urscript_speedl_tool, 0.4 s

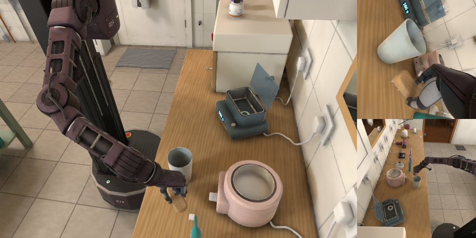R -46 685 365, 15 93 -33, 91 0 41, 20, tips 13 15 104, 12 58 105, 5 37 56, -8 34 51, -18 34 45. Camera 753, -5 71 71, 100 6 0

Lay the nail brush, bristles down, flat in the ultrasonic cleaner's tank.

speedl(in_tool([-0.051, 0.039, -0.201, -0.06, -0.06, 0.07]), a=5)
rq_move(239)
set_thumb([0.000, 0.000, 0.000])
set_index([0.000, 0.000, 0.000])
set_middle([0.000, 0.001, -0.008])
set_ring([0.000, 0.001, -0.007])
set_little([-0.001, -0.001, -0.003])
